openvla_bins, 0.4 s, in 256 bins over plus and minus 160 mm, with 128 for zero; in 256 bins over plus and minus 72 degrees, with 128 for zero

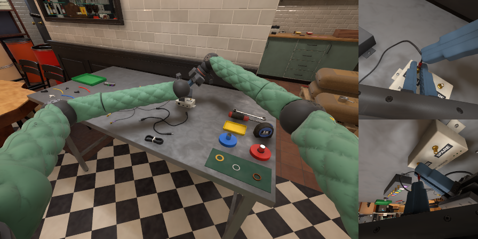R 34 -184 889, -67 61 42, 20 69 -69, 0. L 23 -147 907, 7 -2 100, 100 5 -7, 7. Camera 464, 0 -81 -59

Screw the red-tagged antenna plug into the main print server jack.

130 128 128 128 128 128 0 128 128 129 127 175 162 1
